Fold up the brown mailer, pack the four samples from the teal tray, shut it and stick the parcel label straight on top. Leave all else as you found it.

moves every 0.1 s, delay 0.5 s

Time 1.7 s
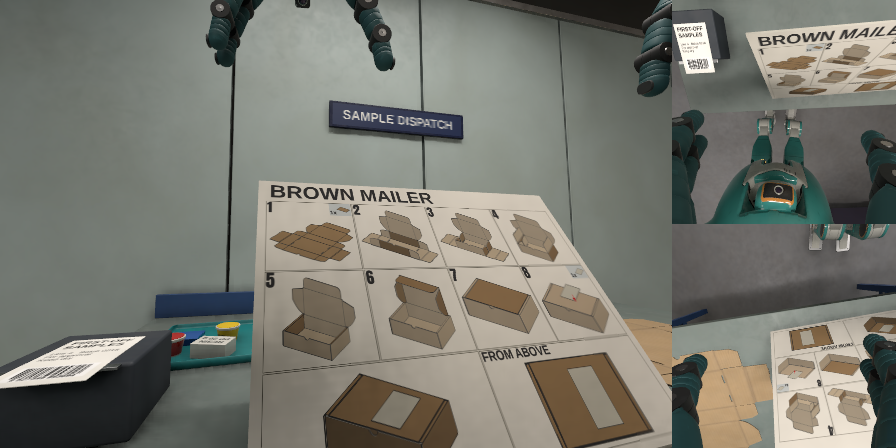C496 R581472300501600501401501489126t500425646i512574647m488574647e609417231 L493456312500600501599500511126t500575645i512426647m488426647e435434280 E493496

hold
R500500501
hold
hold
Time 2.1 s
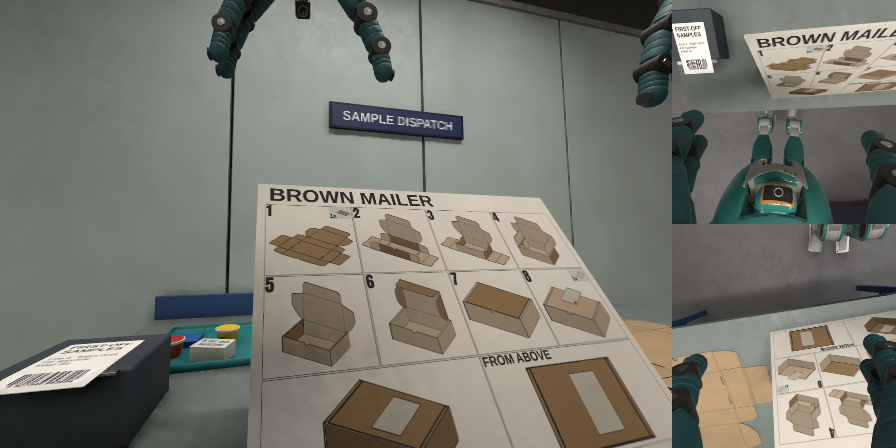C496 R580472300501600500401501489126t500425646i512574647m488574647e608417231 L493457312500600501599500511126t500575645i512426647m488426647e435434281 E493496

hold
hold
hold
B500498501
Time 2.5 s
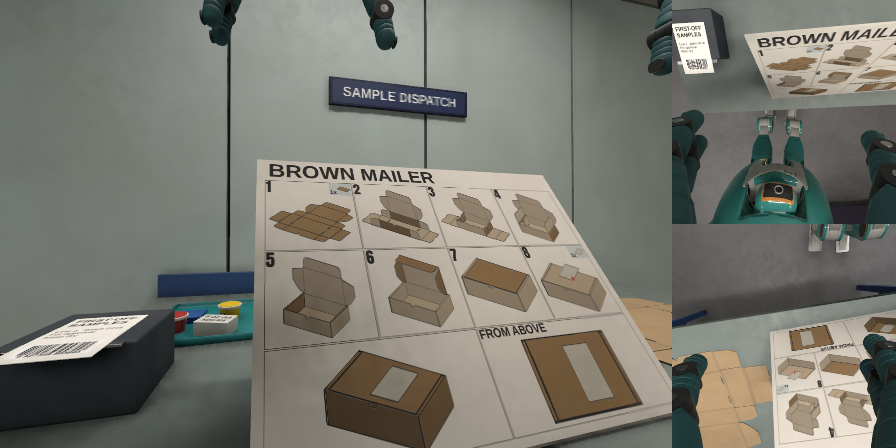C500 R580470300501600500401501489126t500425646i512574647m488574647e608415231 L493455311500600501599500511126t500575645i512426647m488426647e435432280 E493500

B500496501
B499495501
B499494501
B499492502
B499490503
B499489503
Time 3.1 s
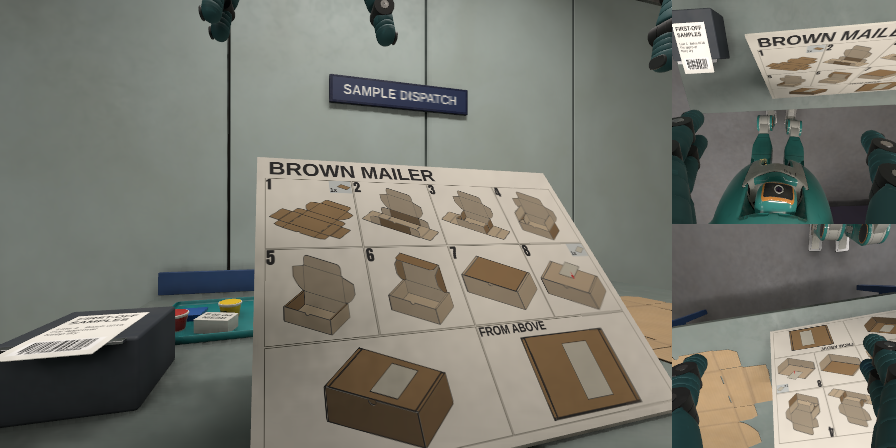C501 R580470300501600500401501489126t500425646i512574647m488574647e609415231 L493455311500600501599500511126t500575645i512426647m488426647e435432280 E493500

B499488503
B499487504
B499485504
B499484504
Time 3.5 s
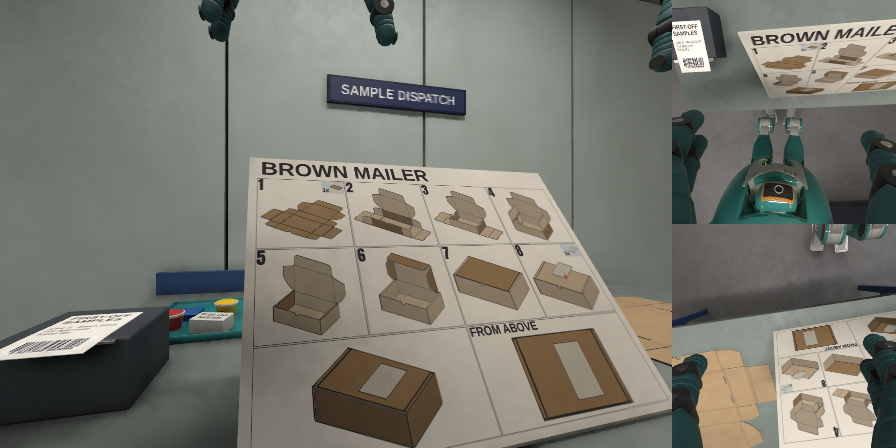C501 R580470300501600500401501489126t500425646i512574647m488574647e609415231 L493455311500600501599500511126t500575645i512426647m488426647e435432280 E493500

B498482505
B498481505
B498480506
B498479506
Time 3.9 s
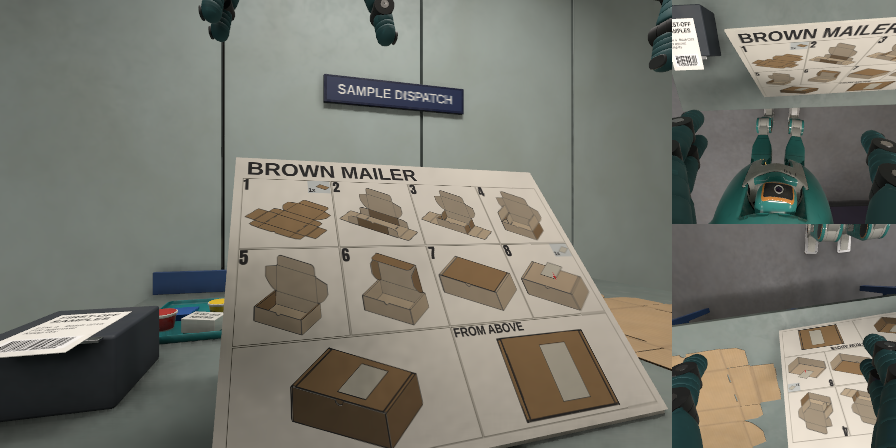C501 R580470300501600500401501489126t500425646i512574647m488574647e609415231 L493455311500600501599500511126t500575645i512426647m488426647e435432280 E493500

B498478506
B498476506
B498475507
B498474507
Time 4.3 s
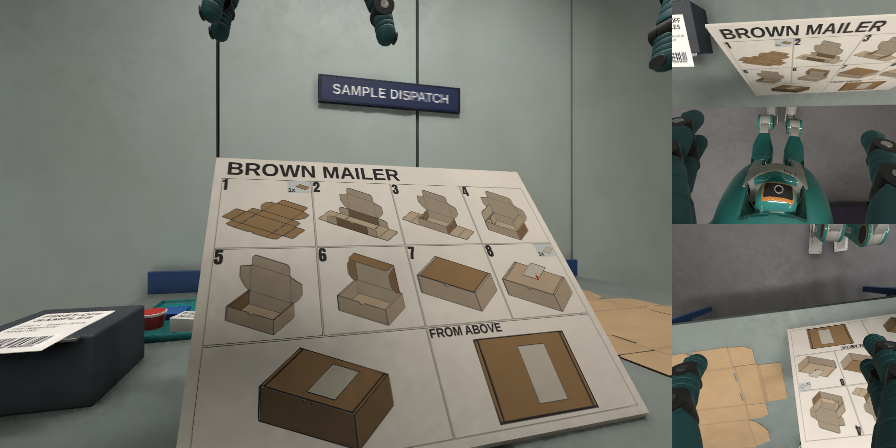C501 R580470300501600500401501489126t500425646i512574647m488574647e608415231 L493455311500600501599500511126t500575645i512426647m488426647e435432280 E493500

B498473507
B498472508
B497470508
B497470508
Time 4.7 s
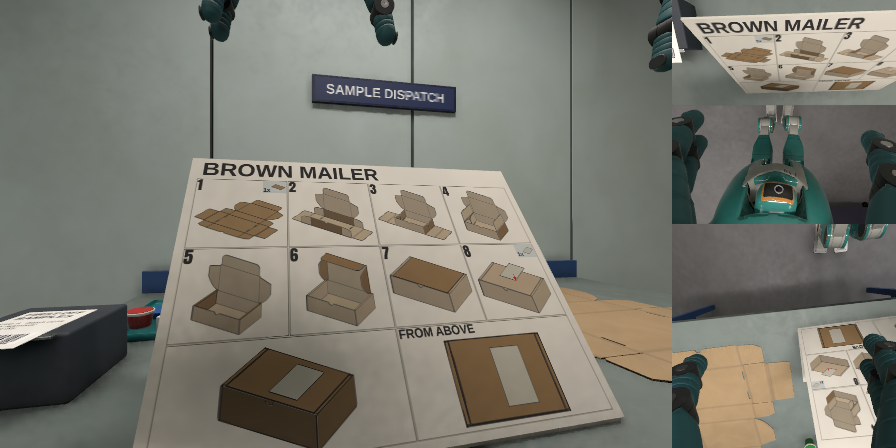C501 R580470300501600500401501489126t500425646i512574647m488574647e608415231 L493455311500600501599500511126t500575645i512426647m488426647e435432280 E493500

B497469509
B497468509
B497466509
B497466509
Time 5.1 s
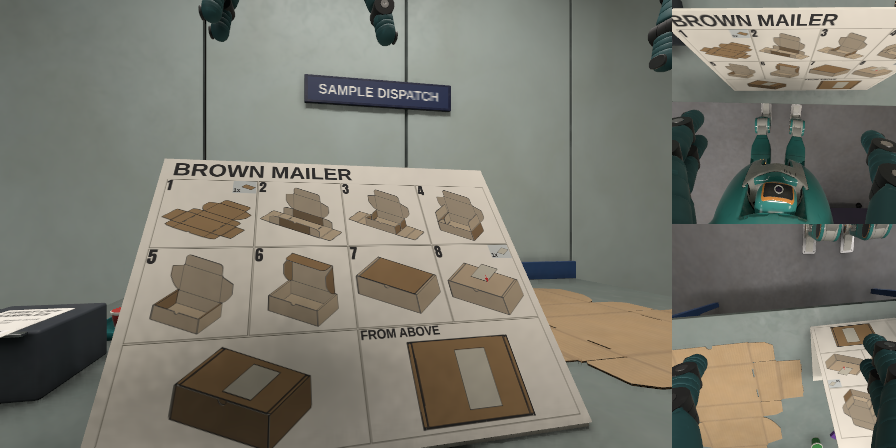C501 R580470300501600500401501489126t500425646i512574647m488574647e608415230 L493455311500600501599500511126t500575645i512426647m488426647e435432280 E493500

B497465509
B497464510
B497464510
B497463510
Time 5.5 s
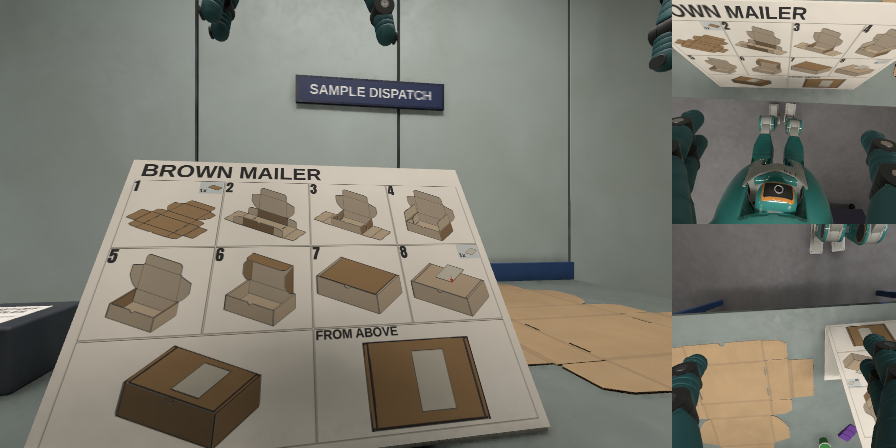C501 R580470300501600500401501489126t500425646i512574647m488574647e607415230 L493455311500600501599500511126t500575645i512426647m488426647e434432281 E493500

B497462510
B497462511
B497462511
B497461511
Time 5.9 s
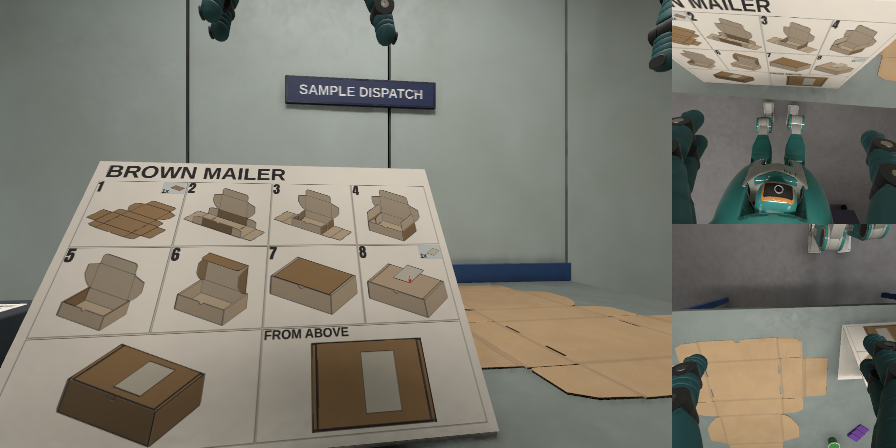C501 R580470300501600500401501489126t500425646i512574647m488574647e608415231 L493455311500600501599500511126t500575645i512426647m488426647e435432280 E493500

B497460510
B496460510
B496459511
B497460511
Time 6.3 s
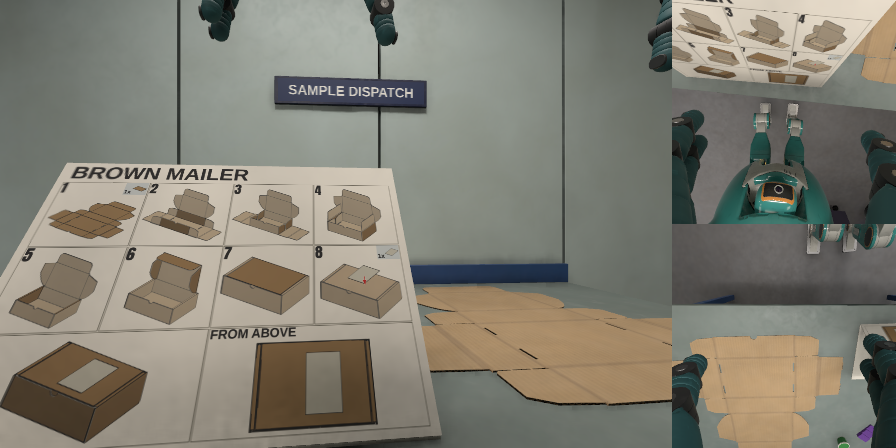C501 R580470300501600500401501489126t500425646i512574647m488574647e608415231 L493455311500600501599500511126t500575645i512426647m488426647e435432280 E493500

B497460511
B497459511
B496458512
B496458511
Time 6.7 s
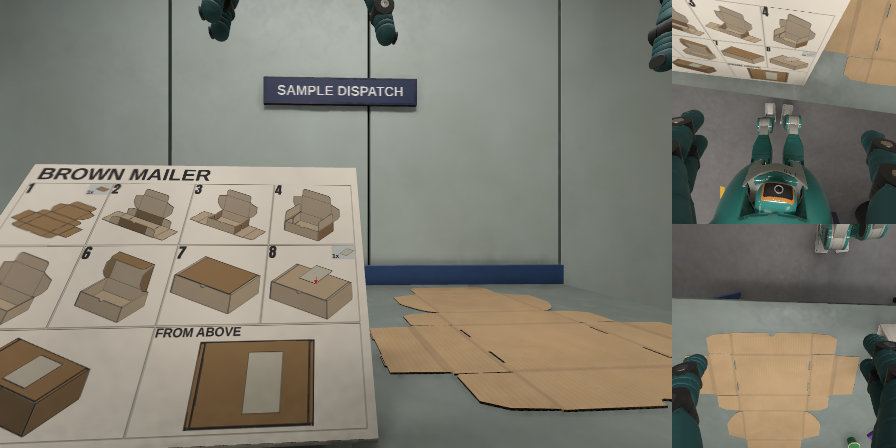C501 R580470300501600500401501489126t500425646i512574647m488574647e608415231 L493455311500600501599500511126t500575645i512426647m488426647e435432280 E493500

B496459511
B497459511
B497459512
B497458512
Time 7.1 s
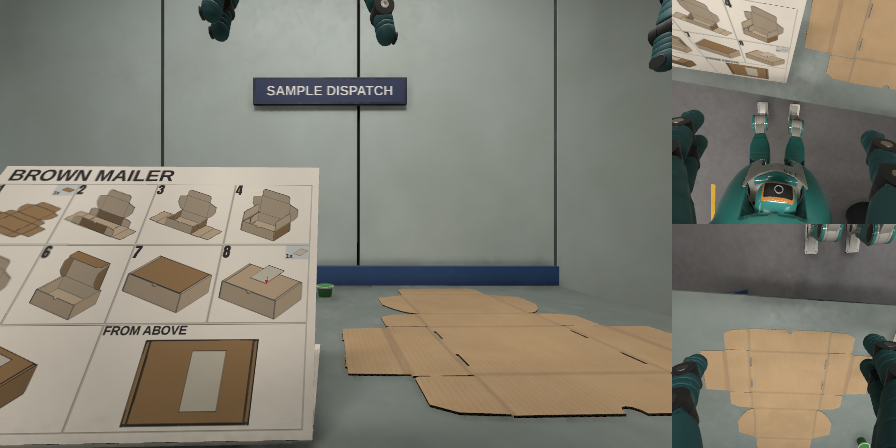C501 R580470300501600500401501489126t500425646i512574647m488574647e608415230 L493455311500600501599500511126t500575645i512426647m488426647e435432280 E493500

B496458511
B496459511
B497460511
B497460511
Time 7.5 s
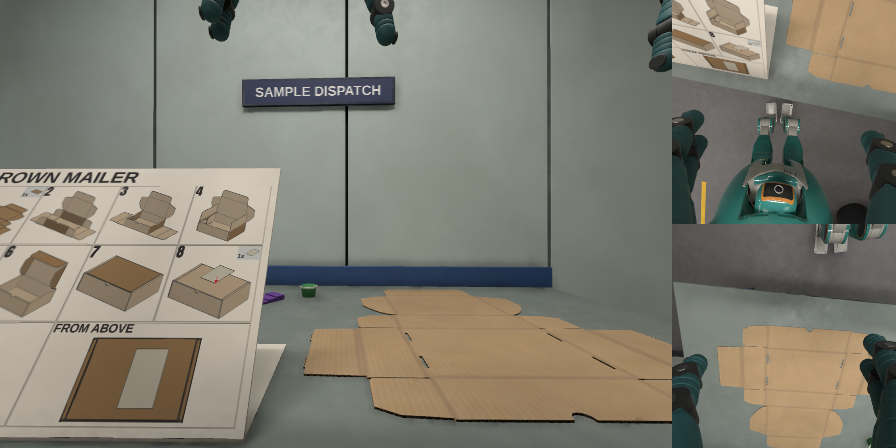C501 R580470300501600500401501489126t500425646i512574647m488574647e606415230 L493455311500600501599500511126t500575645i512426647m488426647e433432281 E493500

B497460511
B496460511
B496461510
B497462510
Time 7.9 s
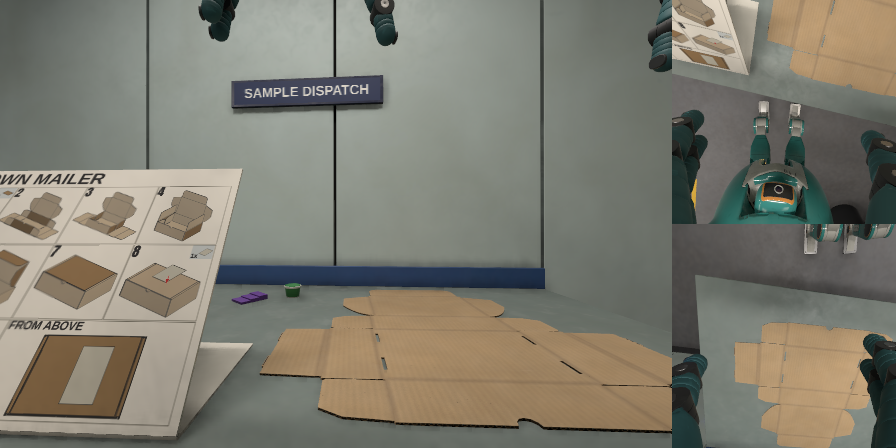C501 R580470300501600500401501489126t500425646i512574647m488574647e608415231 L493455311500600501599500511126t500575645i512426647m488426647e435432281 E493500

B497462510
B497462511
B497463510
B497464510
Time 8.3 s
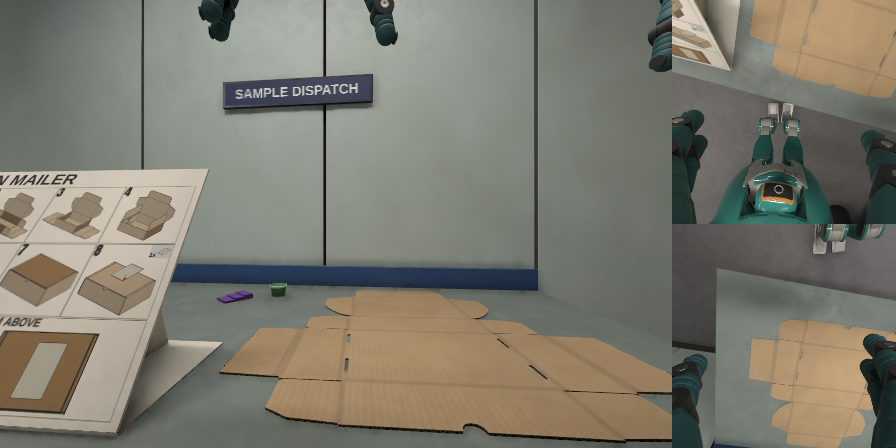C501 R580470300501600500401501489126t500425646i512574647m488574647e606415230 L493455311500600501599500511126t500575645i512426647m488426647e433432281 E493500

B497465509
B497466509
B497466509
B497467509
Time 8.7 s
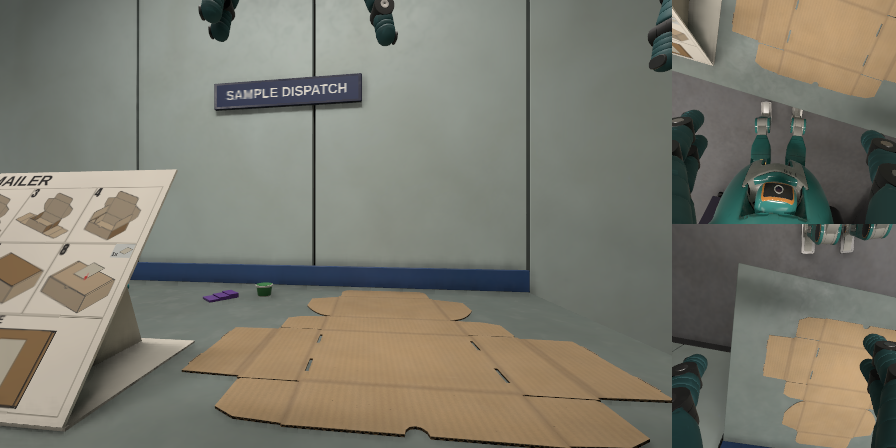C501 R580470300501600500401501489126t500425646i512574647m488574647e608415230 L493455311500600501599500511126t500575645i512426647m488426647e435432280 E493500

B497468509
B497469509
B498470508
B498472508
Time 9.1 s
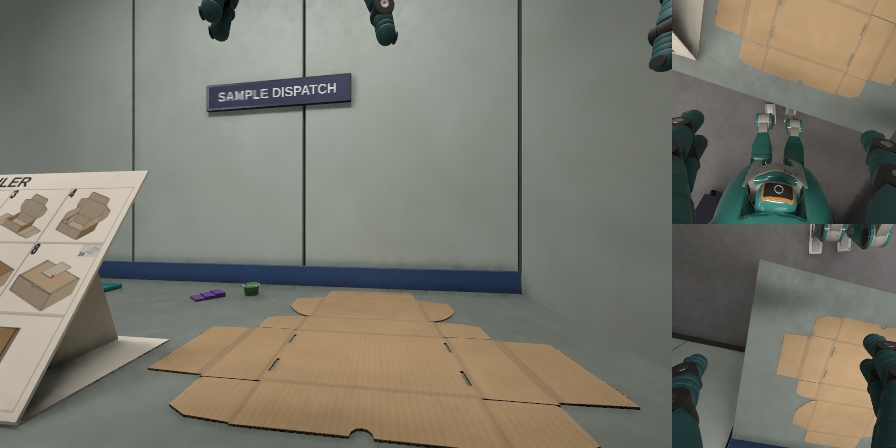C501 R580470300501600500401501489126t500425646i512574647m488574647e608415230 L493455311500600501599500511126t500575645i512426647m488426647e435432280 E493500

B498473507
B497473507
B497474507
B498475507
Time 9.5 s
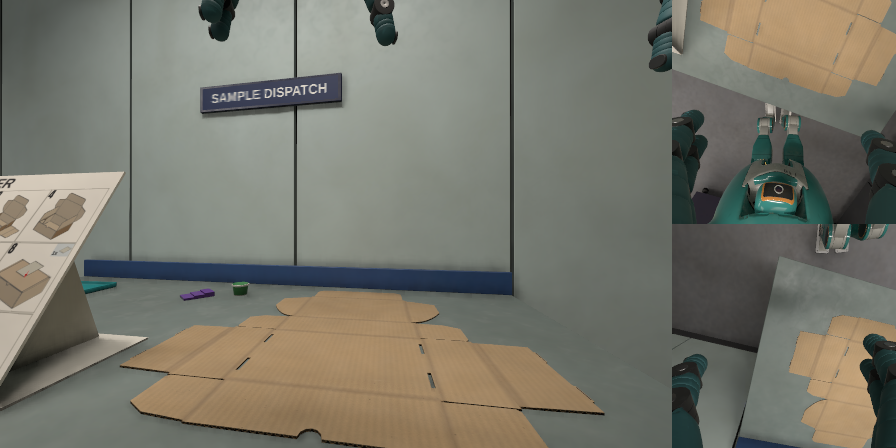C501 R580470300501600500401501489126t500425646i512574647m488574647e608415231 L493455311500600501599500511126t500575645i512426647m488426647e435432280 E493500

B498477506
B498478506
B498479506
B498480505
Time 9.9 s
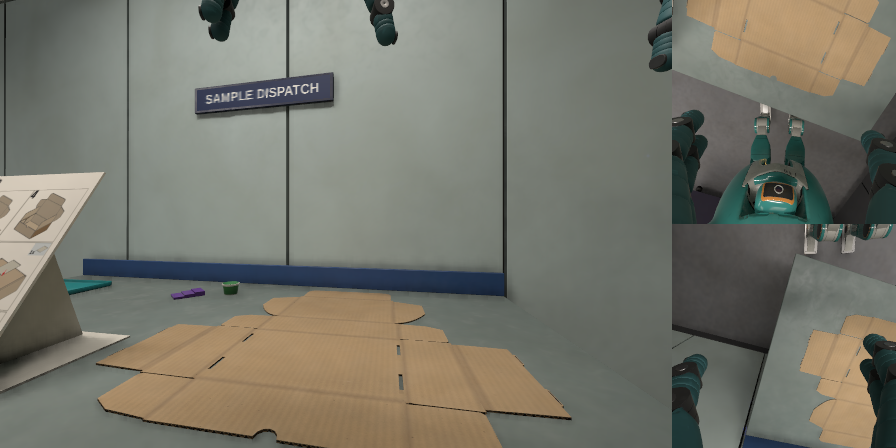C501 R580470300501600500401501489126t500425646i512574647m488574647e608415230 L493455311500600501599500511126t500575645i512426647m488426647e435432280 E493500

B499482505
B499483505
B499485504
B498486504
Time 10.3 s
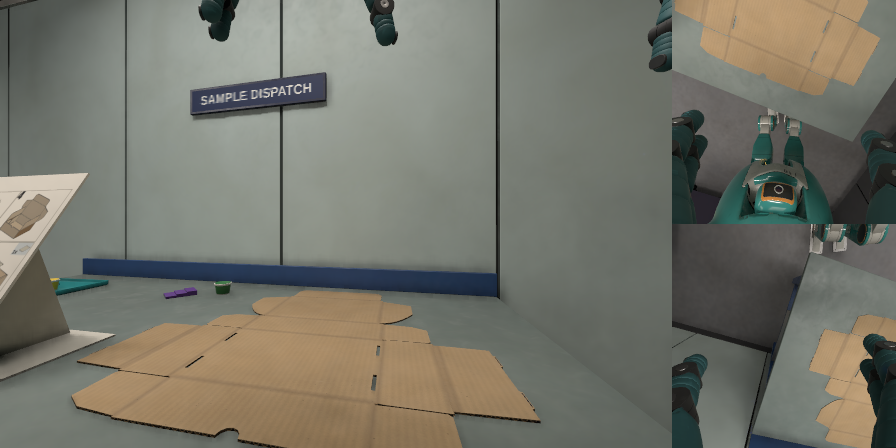C501 R580470300501600500401501489126t500425646i512574647m488574647e608415230 L493455311500600501599500511126t500575645i512426647m488426647e435432280 E493500

B498487504
B499488503
B500490502
B499492502
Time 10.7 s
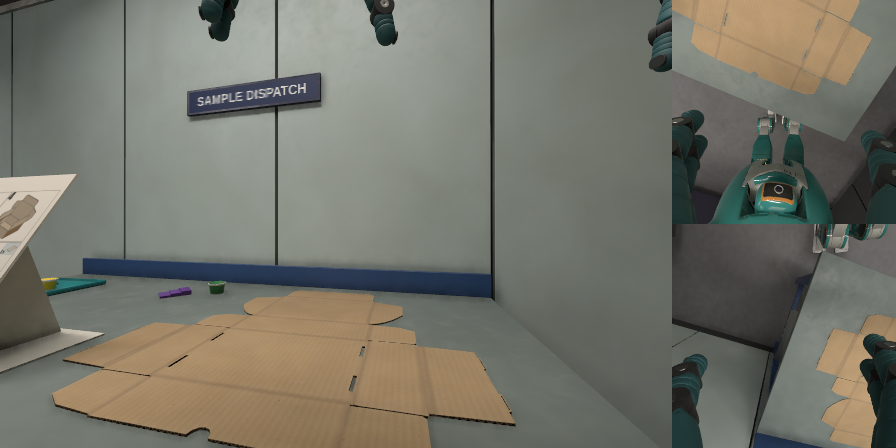C501 R580470300501600500401501489126t500425646i512574647m488574647e608415230 L493455311500600501599500511126t500575645i512426647m488426647e435432280 E493500

B499493502
B499494502
B500495501
hold
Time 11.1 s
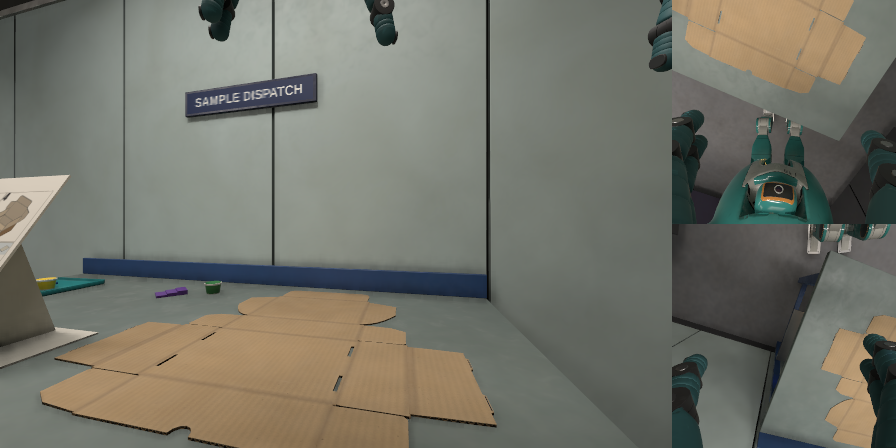C501 R580470300501600500401501489126t500425646i512574647m488574647e608415231 L493455311500600501599500511126t500575645i512426647m488426647e435432280 E493500

B500499501
hold
hold
hold
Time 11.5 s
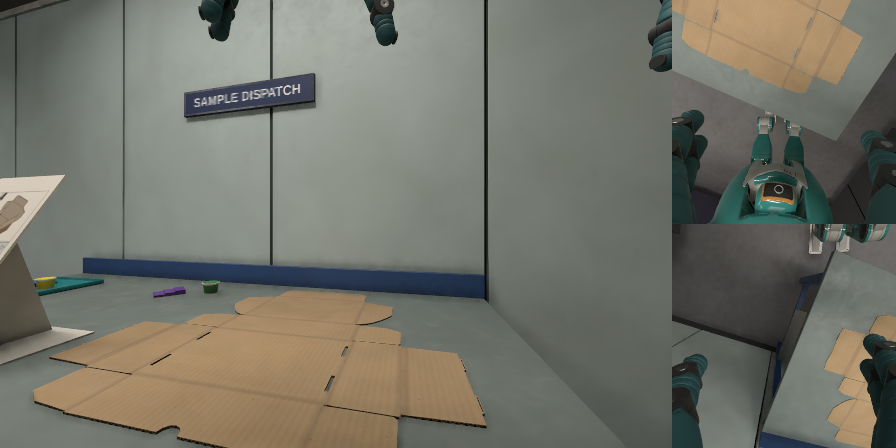C501 R580470300501600500401501489126t500425646i512574647m488574647e608415231 L493455311500600501599500511126t500575645i512426647m488426647e435432281 E493500

hold
hold
hold
hold
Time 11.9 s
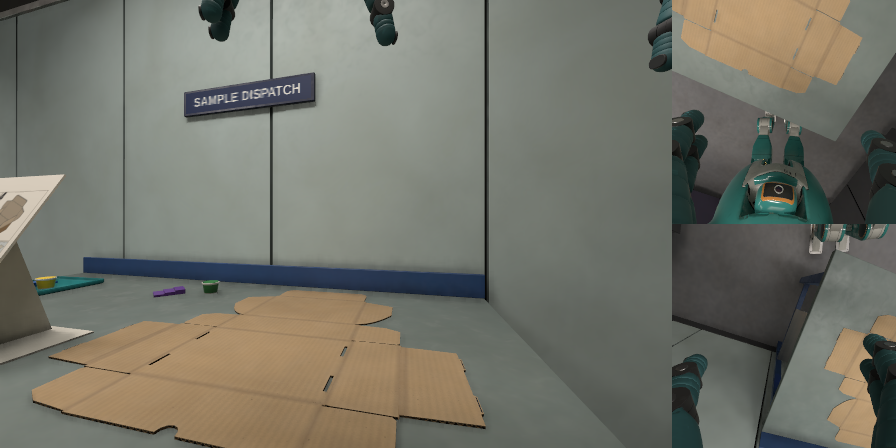C501 R580470300501600500401501489126t500425646i512574647m488574647e608415231 L493455311500600501599500511126t500575645i512426647m488426647e435432280 E493500

E505511
E516535
E529563
E536580
E534576
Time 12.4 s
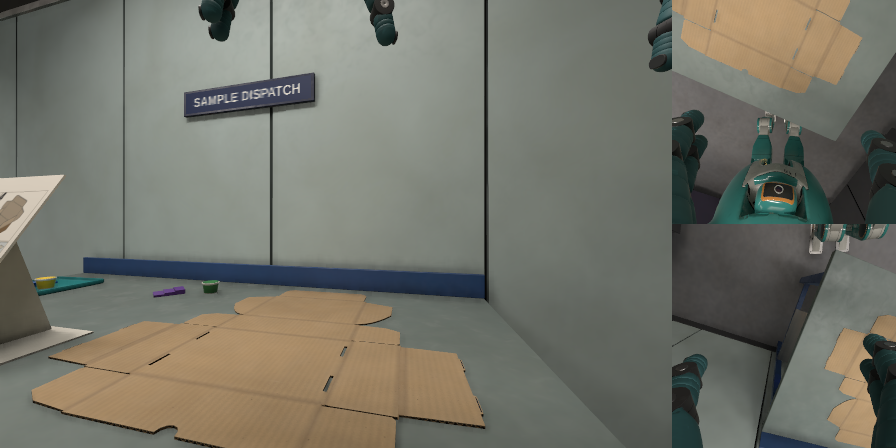C501 R580470300501600500401501489126t500425646i512574647m488574647e608415230 L493455311500600501599500511126t500575645i512426647m488426647e435432280 E493500

E523551
hold
hold
hold
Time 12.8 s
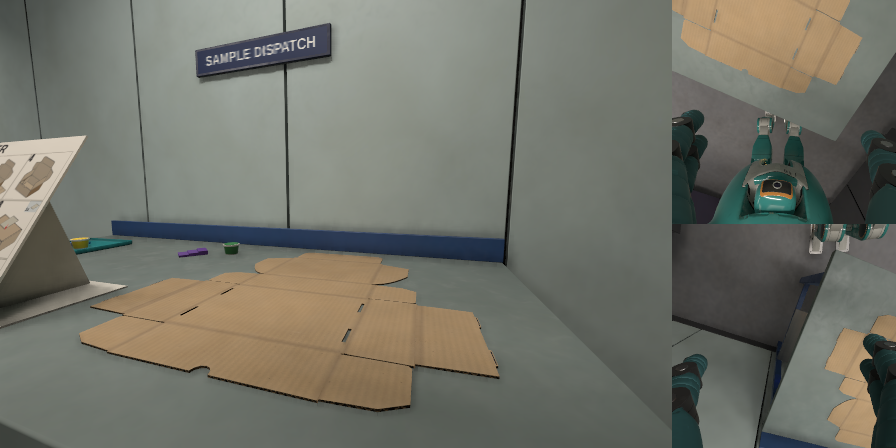C513 R587465291501600500400501499126t500425646i512574647m488574647e608410219 L501450311500600501600500502126t500575645i512426647m488426647e441427285 E499512

hold
hold
hold
hold
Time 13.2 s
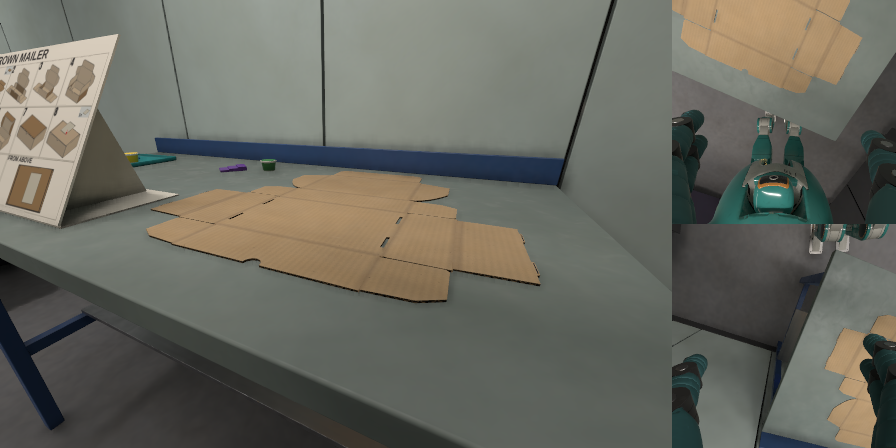C523 R592461284501600500400501507126t500425646i512574647m488574647e607406210 L508446310500600501600500494126t500575645i512426647m488426647e445423290 E503522

L501501500
L503502500499500498500
L505504500497500496500
L508506500495500494500e498505503
L512508499493500492500e496504502
L514509499492499489500e494506504
L517509499491499487500e494511506
L519511499489498486500e494515508
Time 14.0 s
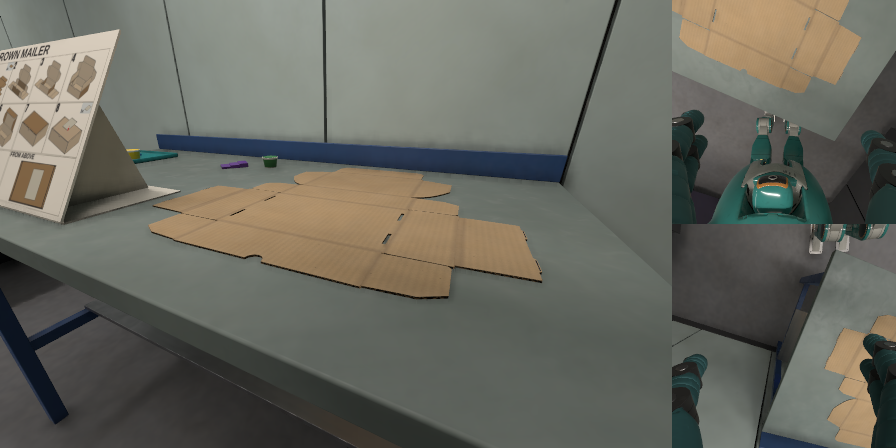C523 R592461283501600500400501507126t500425646i512574647m488574647e607406210 L509447310503600499600497493126t500575645i512426647m488426647e445424291 E504522

L522508499487497483500e493512507
L524505501486495481500e492514507
L525503503485493480500e492517508
L526499506483491478500e490517507
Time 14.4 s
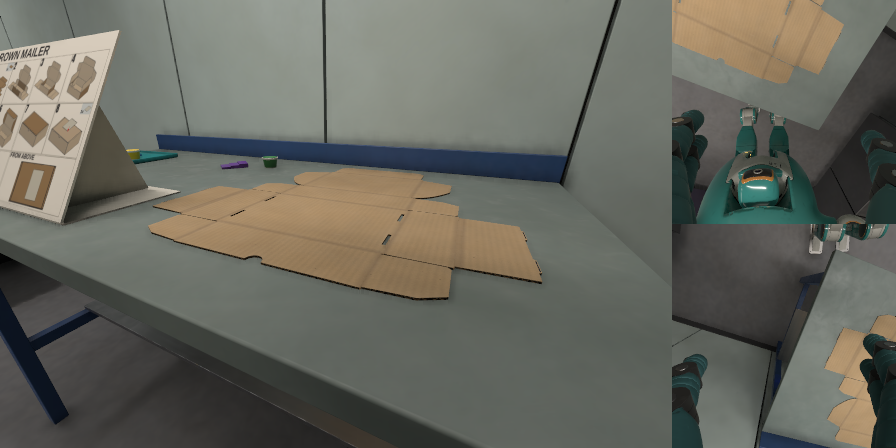C523 R592461283501600500400501507126t500425646i512574647m488574647e607406210 L515450310516598489599484495126t500575645i512426647m488426647e443428292 E504522

L525498511481489477500e489521508
L523493517480486476500e486523507
L520491525479483476500e486524507
L516488533478480476500e486523506
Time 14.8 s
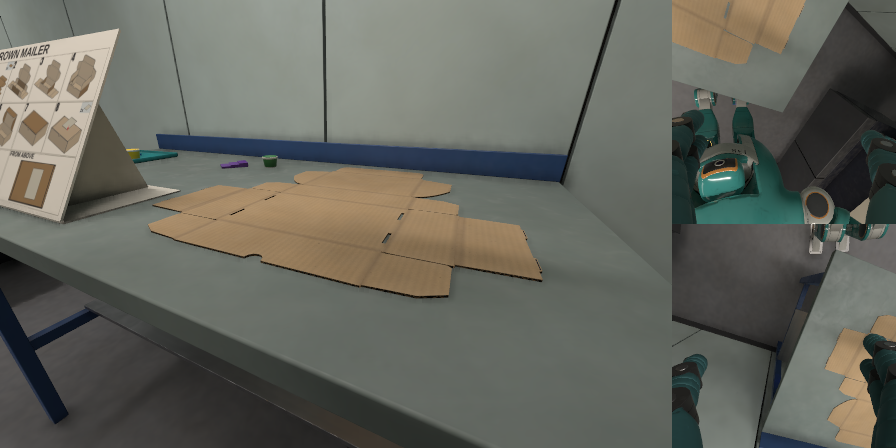C523 R592461283501600500400501507126t500425646i512574647m488574647e607406210 L525453309541587472591459506126t500575645i512426647m488426647e441434295 E504522

L512490543476477476500e485525505
L505493554475475477500e485527504
L495498565474472479500e484528503
L485506574473469480500e483528502
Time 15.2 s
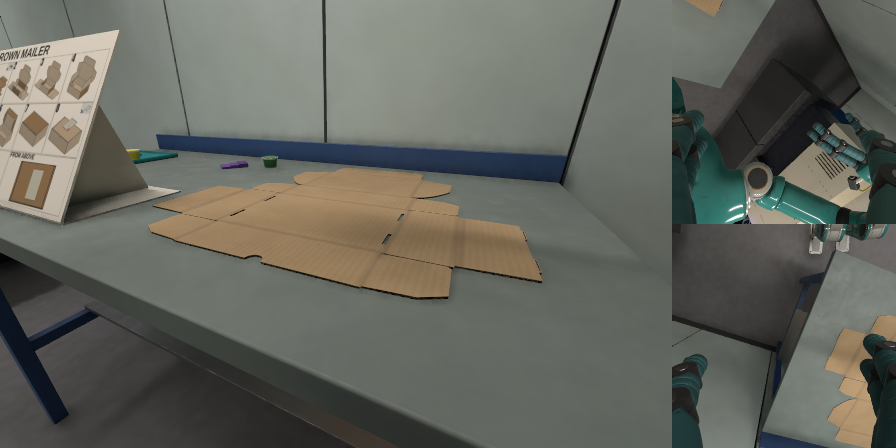C523 R592461283501600500400501507126t500425646i512574647m488574647e607406210 L537450315572558462569437536126t500575645i512426647m488426647e436443298 E504522

L476516579472467482500e483528500
L467527581473465485500e484527499
L464532577477465488500e489524499
L466533570482466492500e496520500
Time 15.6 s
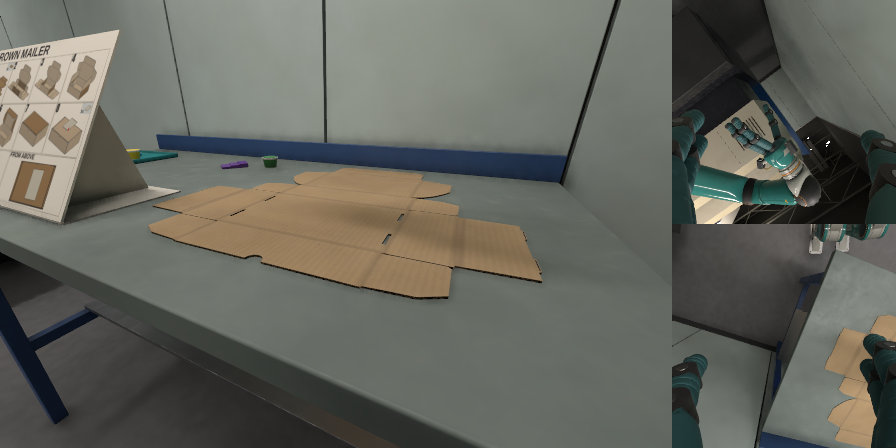C523 R592461283501600500400501507126t500425646i512574647m488574647e607406210 L541445336596517478527441576126t500575645i512426647m488426647e430454300 E504522

L469534562486467496500e502517501
L468539554487468500500
L465546546486470504500
L463549537484472507500e506509501
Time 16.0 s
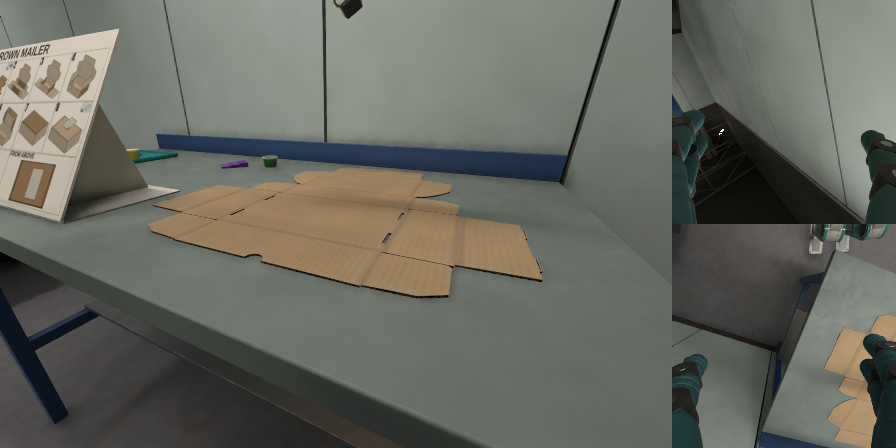C523 R592461283501600500400501507126t500425646i512574647m488574647e607406210 L530453371596492526472476593126t500575645i512426647m488426647e424465300 E504522

L464549527483475510500e507506501
L469547516481480513500e507501501
L472544507480484515500e507498502
L474536501481488515500e508497502
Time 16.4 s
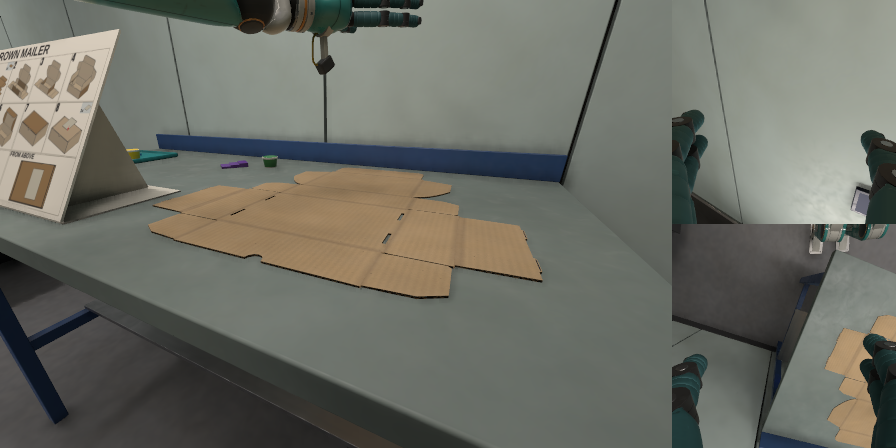C523 R592461283501600500400501507126t500425646i512574647m488574647e607406210 L512472401569502573427499569126t500575645i512426647m488426647e425471301 E504522

L473518502484489514500e511498501
L473502504487490512500e513498502
L473501502487492511500e514501502
L475502498487494509500e512501502
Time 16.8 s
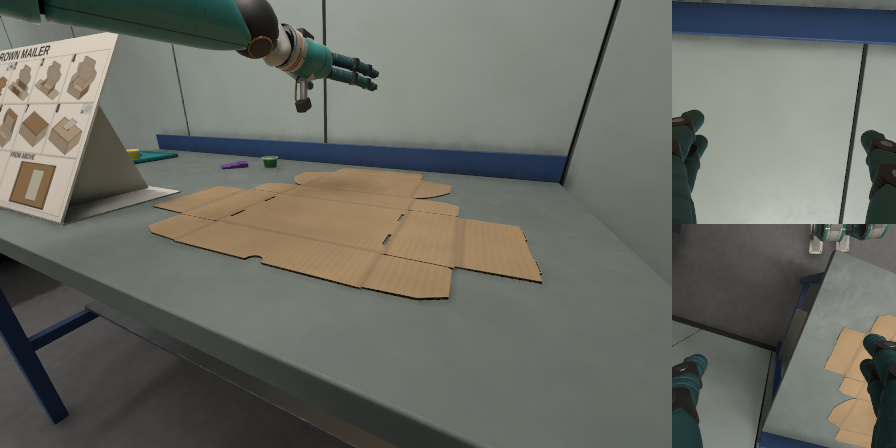C523 R592461283501600500400501507126t500425646i512574647m488574647e607406210 L499491409543529585411500545126t500575645i512426647m488426647e428473301 E504522

L478505493486495508500e512500501
L482510489485497507500e512501501
L486511487485499505500e510501501
L488512486486500504500e509501501
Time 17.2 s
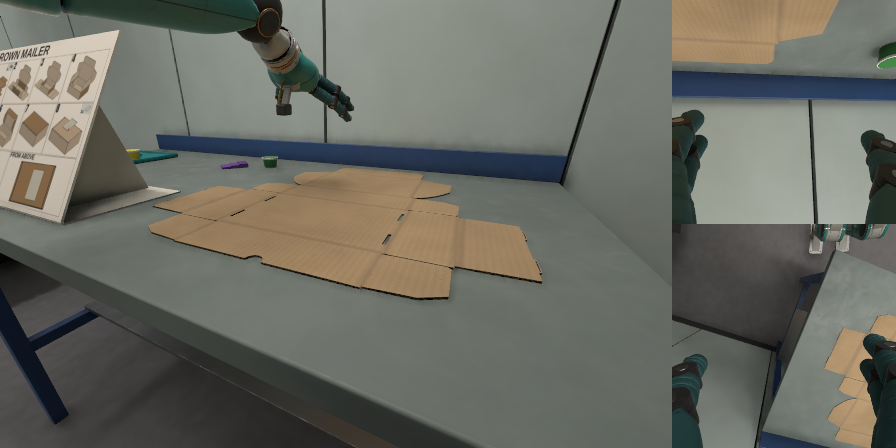C523 R592461284501600500400501507126t500425646i512574647m488574647e607406210 L486498410522555581406491532126t500575645i512426647m488426647e432472302 E504522

L492512485486502503500e508500500
L494509485488502502500e507499500
L496509486489502501500e506500500
L497507489491502500500e505500500
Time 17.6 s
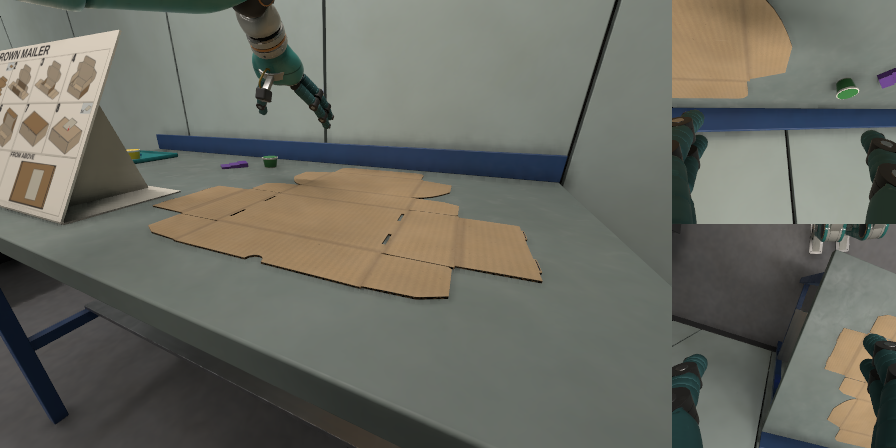C523 R592461283501600500400501507126t500425646i512574647m488574647e607406210 L477501406511572568405487529126t500575645i512426647m488426647e436473302 E504522

L498507491493502500500
L499503494496502501500
L500501496497501500500
L500501499499500500500
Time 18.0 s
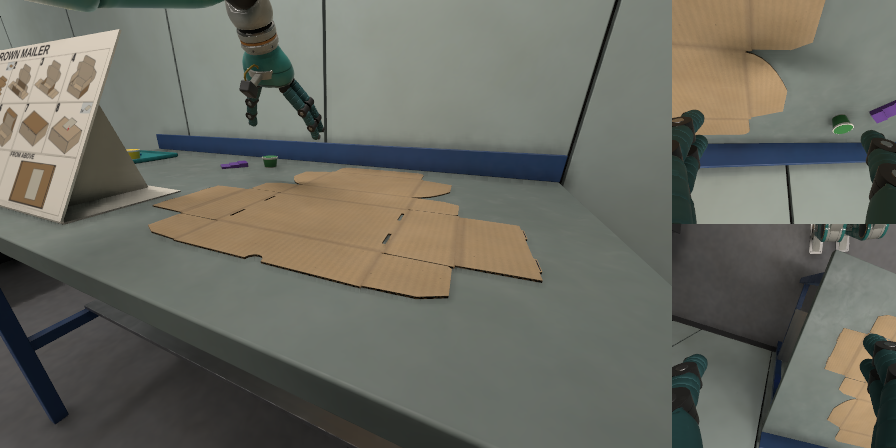C523 R592461283501600500400501507126t500425646i512574647m488574647e607406210 L474506400509584553407489534126t500575645i512426647m488426647e439473302 E504522

L500500500
hold
hold
hold
